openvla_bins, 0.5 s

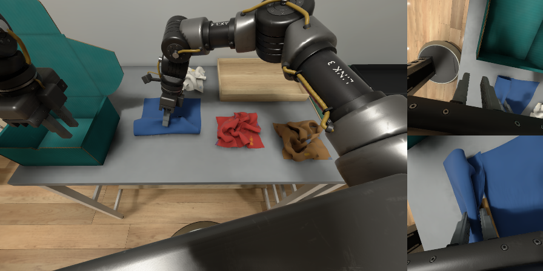R -136 -54 620, -26 75 61, 1 -63 78, 20. L -312 -17 390, 0 57 82, 1 -82 57, 22. Base. Head -14 55. Camera 513, 0 -57 -82

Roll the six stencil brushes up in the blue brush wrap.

128 114 135 133 128 128 104 128 128 128 128 128 128 52 128 128 128 128 128
